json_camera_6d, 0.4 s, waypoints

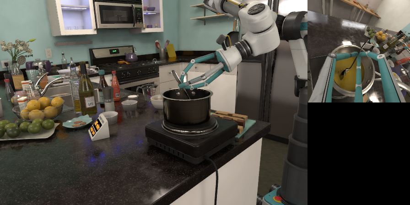R 94 -59 743, -85 49 21, 6 -29 95, 0, tips 0 -8 198, 3 2 198, -3 2 199. Base. Camera 371, -5 -96 -28
{"arm": {"position": [0.094, -0.059, 0.743], "rotation": [-0.527, -0.822, -0.218, 0.062, -0.293, 0.954], "gripper": 0.000, "thumb": [0.000, -0.008, 0.198], "index": [0.003, 0.002, 0.198], "middle": [-0.003, 0.002, 0.199]}, "base": [0.000, 0.000, 0.000]}

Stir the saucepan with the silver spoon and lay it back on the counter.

{"arm": {"position": [0.053, -0.077, 0.775], "rotation": [-0.325, -0.850, -0.414, 0.071, -0.459, 0.886], "gripper": 0.041, "thumb": [0.000, 0.015, 0.188], "index": [-0.028, -0.016, 0.180], "middle": [0.028, -0.016, 0.180]}, "base": [0.000, 0.000, 0.000]}
